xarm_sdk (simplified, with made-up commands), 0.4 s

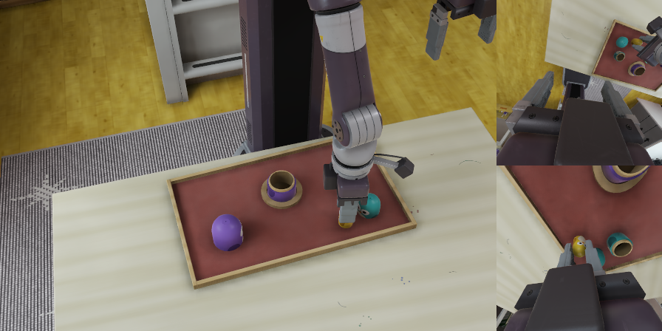R 552 -179 52, 0 -1 -100, -93 36 -1, 25. L 474 57 304, 0 0 -100, 0 -100 0, 94. Base. Camera 1114 -546 954, -62 20 -76, 37 93 -5
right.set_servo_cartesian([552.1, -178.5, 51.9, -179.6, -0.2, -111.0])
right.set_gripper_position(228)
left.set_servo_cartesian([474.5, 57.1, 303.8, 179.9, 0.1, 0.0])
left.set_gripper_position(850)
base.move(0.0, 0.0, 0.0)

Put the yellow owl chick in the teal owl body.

right.set_servo_cartesian([547.7, -175.3, 92.0, -179.6, -0.4, -90.4])
right.set_gripper_position(114)
left.set_servo_cartesian([474.3, 57.1, 304.0, 179.9, 0.1, 0.0])
base.move(0.1, 0.1, 0.0)
